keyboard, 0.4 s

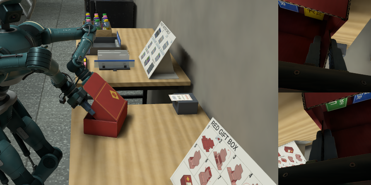R -183 786 1527, 72 68 -12, 19 -2 98, 2. L -150 787 1740, 73 68 -12, 14 3 99, 16. Base. Camera 1682, 2 41 91, 100 -4 0

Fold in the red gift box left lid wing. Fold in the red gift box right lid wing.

R> x2 L> a19 r15 w9 e2 j1 x1
